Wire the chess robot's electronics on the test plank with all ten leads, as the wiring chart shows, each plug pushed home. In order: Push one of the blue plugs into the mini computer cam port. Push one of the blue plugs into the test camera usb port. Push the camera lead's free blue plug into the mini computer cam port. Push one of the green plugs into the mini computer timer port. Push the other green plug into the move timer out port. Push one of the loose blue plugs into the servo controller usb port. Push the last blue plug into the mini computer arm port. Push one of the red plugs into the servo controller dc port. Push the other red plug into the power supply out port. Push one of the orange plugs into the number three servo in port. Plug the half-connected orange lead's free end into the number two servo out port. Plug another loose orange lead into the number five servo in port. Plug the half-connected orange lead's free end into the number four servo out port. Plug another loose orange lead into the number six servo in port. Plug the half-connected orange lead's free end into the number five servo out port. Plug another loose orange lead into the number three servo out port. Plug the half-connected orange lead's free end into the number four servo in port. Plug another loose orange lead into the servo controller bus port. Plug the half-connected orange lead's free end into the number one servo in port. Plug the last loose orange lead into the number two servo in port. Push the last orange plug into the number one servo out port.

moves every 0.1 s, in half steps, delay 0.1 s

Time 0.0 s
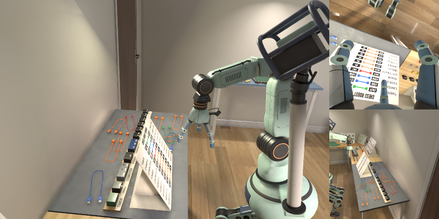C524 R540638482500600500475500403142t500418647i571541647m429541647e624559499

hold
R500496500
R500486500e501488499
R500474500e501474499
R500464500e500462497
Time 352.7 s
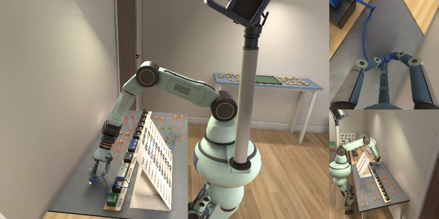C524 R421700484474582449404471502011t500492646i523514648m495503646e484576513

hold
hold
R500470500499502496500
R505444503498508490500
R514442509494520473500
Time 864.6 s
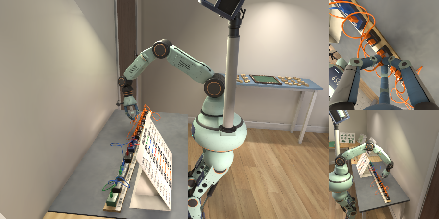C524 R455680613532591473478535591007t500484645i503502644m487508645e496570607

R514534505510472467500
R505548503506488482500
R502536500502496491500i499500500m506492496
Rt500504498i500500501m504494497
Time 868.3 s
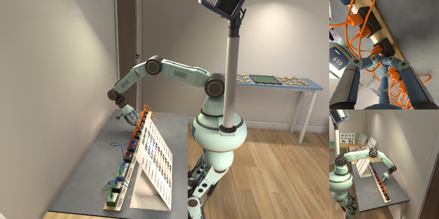C524 R459692614557581485474535590006t500485645i503501644m488508645e489589605

hold
Rt500510495i495497497m511490493
R502502500t500503499i498499499m503497498
R504504499t500499500i501501500m499501500
Rt500496500i503502500m497501500
Rt500496500i504502500m497501500
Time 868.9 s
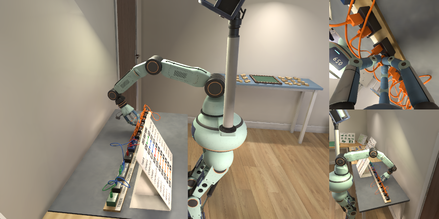C524 R459692614557581485474535590009t500484645i503502644m486510645e489589605

hold
Rt500496501
Rm501500499
R500500500500500502500t500495502m502499500
R501494498502500508500t500495502m502499500
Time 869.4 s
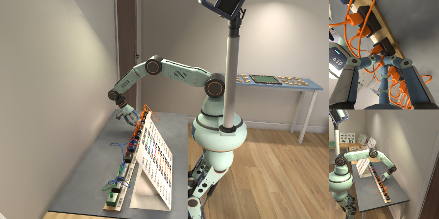C524 R459692614557581485474535590013t500483644i506504644m484510645e489588605

R503488497503500514500t500495502
R505480497505498528500t500495502
R507476496508496539500
R510478498512496549500t500498501i501501500
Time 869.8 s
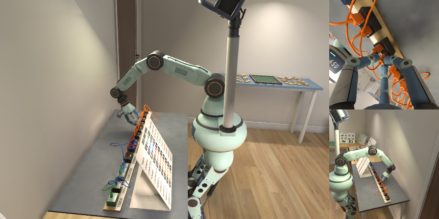C524 R459690614544589488469527591015t500478646i507504644m486509645e494572604

R512482497511494555500t500501501i509505501m498501501
R513486495511494553500i510506502m497501501
R513490495511496547500t500500501i509505502m497501501
R508494498507498527500t500500501
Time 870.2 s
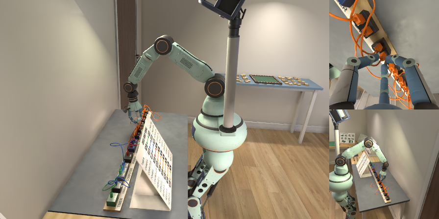C524 R461687613507600498459505591021t500479647i514508646m484510646e505553601

hold
hold
Ri501501500
Rt500507499i496498500m503498500
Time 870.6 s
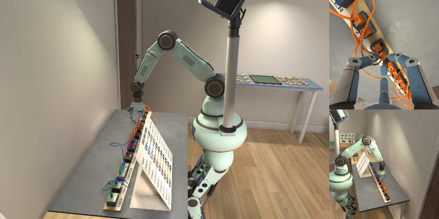C524 R461686614500600500458500591024t500479647i517510646m483510646e506551601

hold
Rt500507499
R500502502t500504500i496498500m503498500
Rt500503500i496498500m503498500
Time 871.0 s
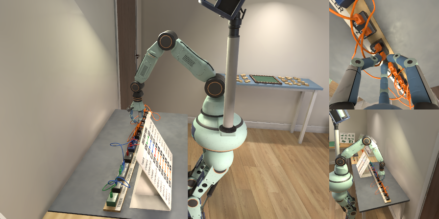C524 R461686614500600500458500591014t500486646i513508646m486508646e506551601

R500506500m503498500
R500508500t500502499i498499499m502499499
R500510500t500506497i494496496m506497497
R500510500t500500501i500500501m501499500
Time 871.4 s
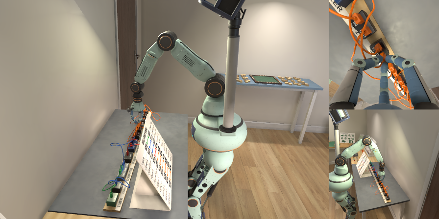C524 R461688614500600500458500591007t500489646i510506646m489506646e505552601

R500512500t500499500i500500501
R500516500t500504498i496498498m504497498
R500520500t500509495i489494493m509494495
R500520498t500509496m510494495
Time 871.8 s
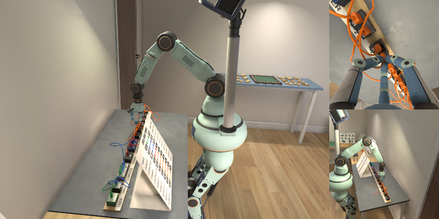C524 R461689614500600500458500591004t500490646i507504645m491506644e505553601

Rt500509496i492495495m510493495
R500516500t500509496
hold
Rt500510495
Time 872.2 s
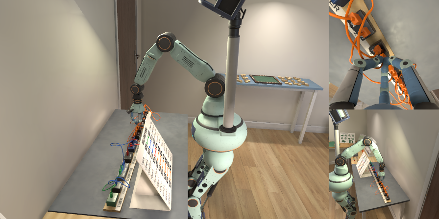C524 R461690613500600500458500591000t500490646i504502643m492506643e504554601

R500508502t500509496i493497496
R500500502t500503497i499500498m503497498
R502492501t500494500i509506502m494502502
R502484501500498502500t500488501i514509504m488505503
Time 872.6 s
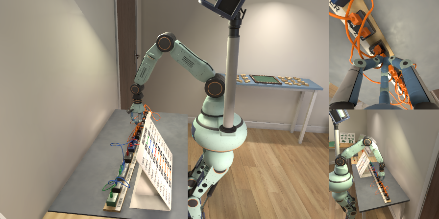C524 R461690613500600499458501591001t500489645i505502643m492506644e505553601

R500474502t500487502i514509504m487506503
R500468500500500500500t500489501m492504502
R500462500t500493500
R500452500
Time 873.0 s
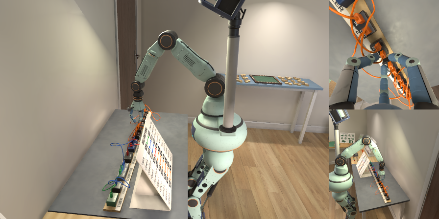C524 R461684614499600500458500591029t500476647i519511647m481511647e508549600

R500444500
R500444500t500501501
R500456500t500503501
R500476500t500503500
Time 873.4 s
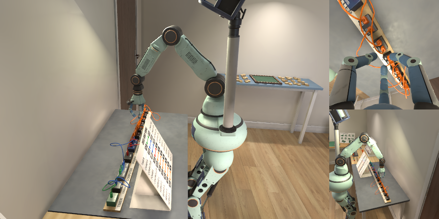C524 R461672614499600500458500591032t500474647i520512647m480511647e514542599

hold
hold
R498496500i501500500m499501500
R498476500t500488500i511506500m489507500
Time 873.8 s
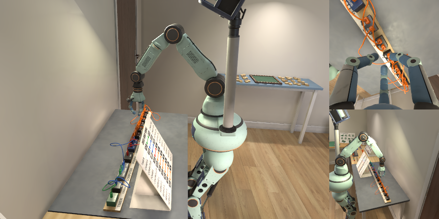C524 R461670614500600499458500591030t500477647i520512647m480511647e515541599

R502454500t500476500i521512500m479512500
R510434500t500466500i529517500m470517500
R521426501t500463499i533519499m467519499
R537430501t500466500i531518500m469518500
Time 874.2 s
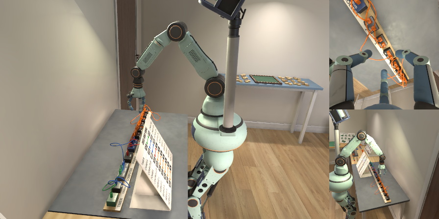C524 R463659614499600500458500591084t500448647i543524648m457525648e524534596

R556442501i523514499m477513499
R568450500t500490500
R574458498t500494499
R578464497
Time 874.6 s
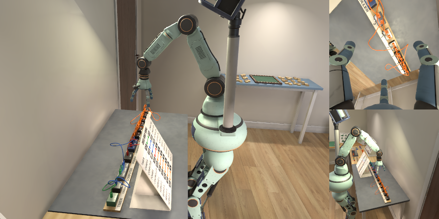C524 R475647614499600500458500591142t500420647i571541647m429541647e539525593

R580468499t500498500
R582474498
R582480496t500501500
R567484498
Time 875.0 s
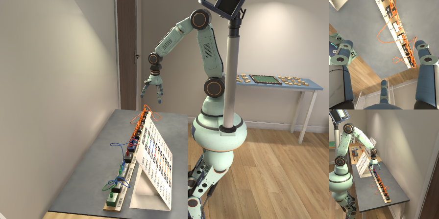C524 R493640613499600499458500591142t500417647i571541647m429541647e555519589

R549490498
R527496500
hold
hold
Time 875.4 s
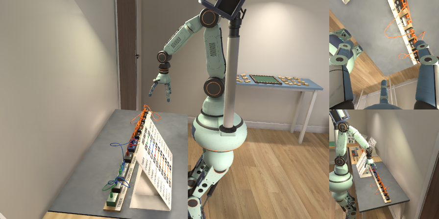C524 R502638613499600499458500591142t500418646i571541647m429541647e561517587

hold
hold
hold
hold
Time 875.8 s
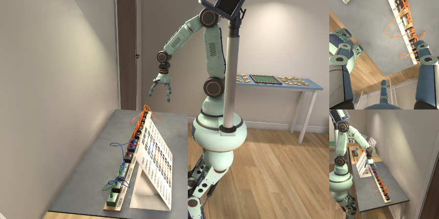C524 R502638613499600500458500591142t500418646i571541647m429541647e560517587

hold
hold
hold
hold
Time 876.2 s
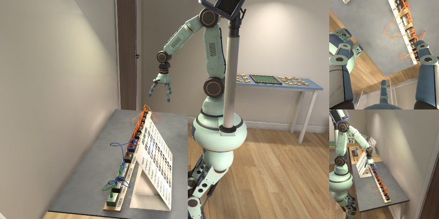C524 R502638613499600500458500591142t500418646i571541647m429541647e560517587

hold
hold
hold
hold
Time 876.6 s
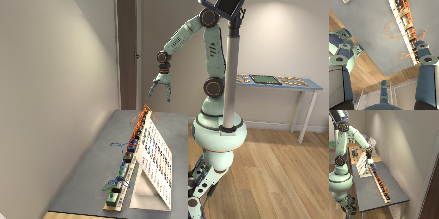C524 R502638613499600500458500591142t500418646i571541647m429541647e560517587

done
